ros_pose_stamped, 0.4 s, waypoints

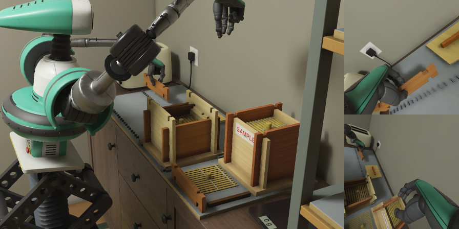R 497 -247 496, 0 1 -100, 82 57 0, 31, tips 15 24 124, 24 70 125, 6 69 125, -10 40 66, -21 39 59. L 566 413 103, 0 0 -100, -100 -4 0, 8, tips 15 -32 124, 22 -55 126, 5 -55 125, -10 -40 66, -21 -39 59. Base. Camera -234 -1419 842, 39 82 -41, 90 -43 0
right_pose: {position: {x: 0.4968, y: -0.2473, z: 0.4959}, orientation: {x: -0.462, y: -0.887, z: -0.003, w: 0.003}}
right_gripper: {position: 0.0308}
right_thumb: {thumb_x: 0.0150, thumb_y: 0.0238, thumb_z: 0.1243}
right_index: {index_x: 0.0236, index_y: 0.0700, index_z: 0.1255}
right_middle: {middle_x: 0.0059, middle_y: 0.0693, middle_z: 0.1253}
right_ring: {ring_x: -0.0101, ring_y: 0.0399, ring_z: 0.0660}
right_little: {little_x: -0.0210, little_y: 0.0390, little_z: 0.0593}
left_pose: {position: {x: 0.5663, y: 0.4131, z: 0.1034}, orientation: {x: -0.720, y: 0.694, z: 0.000, w: 0.001}}
left_gripper: {position: 0.0075}
left_thumb: {thumb_x: 0.0151, thumb_y: -0.0325, thumb_z: 0.1244}
left_index: {index_x: 0.0219, index_y: -0.0554, index_z: 0.1258}
left_middle: {middle_x: 0.0051, middle_y: -0.0547, middle_z: 0.1253}
left_ring: {ring_x: -0.0100, ring_y: -0.0402, ring_z: 0.0657}
left_little: {little_x: -0.0211, little_y: -0.0392, little_z: 0.0591}
base: {forward: 0.0000, left: 0.0000, turn_left: 0.000}

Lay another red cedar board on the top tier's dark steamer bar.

right_pose: {position: {x: 0.4968, y: -0.2477, z: 0.4958}, orientation: {x: -0.462, y: -0.887, z: -0.003, w: 0.003}}
right_gripper: {position: 0.0312}
right_thumb: {thumb_x: 0.0151, thumb_y: 0.0237, thumb_z: 0.1243}
right_index: {index_x: 0.0236, index_y: 0.0701, index_z: 0.1255}
right_middle: {middle_x: 0.0059, middle_y: 0.0694, middle_z: 0.1254}
right_ring: {ring_x: -0.0103, ring_y: 0.0401, ring_z: 0.0655}
right_little: {little_x: -0.0206, little_y: 0.0390, little_z: 0.0592}
left_pose: {position: {x: 0.5345, y: 0.3027, z: 0.1742}, orientation: {x: -0.542, y: 0.841, z: -0.001, w: -0.003}}
left_gripper: {position: 0.0000}
left_thumb: {thumb_x: 0.0169, thumb_y: -0.0436, thumb_z: 0.1212}
left_index: {index_x: 0.0213, index_y: -0.0502, index_z: 0.1239}
left_middle: {middle_x: 0.0051, middle_y: -0.0487, middle_z: 0.1225}
left_ring: {ring_x: -0.0101, ring_y: -0.0404, ring_z: 0.0656}
left_little: {little_x: -0.0208, little_y: -0.0392, little_z: 0.0591}
base: {forward: -0.0001, left: 0.0000, turn_left: 0.000}
